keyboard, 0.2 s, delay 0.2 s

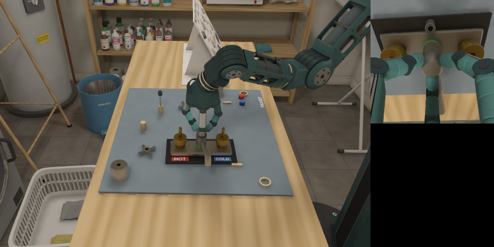R 52 582 753, 0 100 0, 84 0 -54, 23, tips 0 -21 151, 17 10 151, -17 10 151. Base. Camera 680, 0 60 80, 100 -1 0

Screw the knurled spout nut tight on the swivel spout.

> e23 x15 index 0 0 1 middle -1 1 1
